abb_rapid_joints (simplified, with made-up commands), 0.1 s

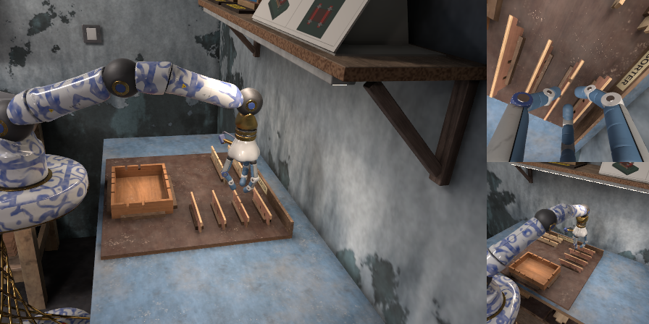R joints 21 60 21 49 -19 76 -5, 664 -134 94, -3 1 -100, 100 1 -3, 26, tips 0 -21 147, 18 10 146, -18 11 147. Torso joints 566. Base. Camera 359 -1172 666, 26 87 -42, 96 -26 6
MoveAbsJ [21.1,60.4,21.5,48.6,-19.1,75.6,-5.1], v10, fine, tool0;
g_MoveTo 26.2;
Set_thumb [0.0,-21.1,146.6];
Set_index [18.4,10.3,146.5];
Set_middle [-18.1,10.7,146.6];
Set_torso [566.3];
Set_base [0.0,0.0,0.0];

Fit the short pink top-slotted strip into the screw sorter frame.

MoveAbsJ [21.1,60.3,21.4,49.6,-19.1,74.3,-4.9], v60, fine, tool0;
g_MoveTo 26.6;
Set_thumb [0.0,-21.2,146.6];
Set_index [18.3,11.0,146.7];
Set_middle [-18.4,10.9,146.7];
Set_base [-0.2,0.0,0.0];
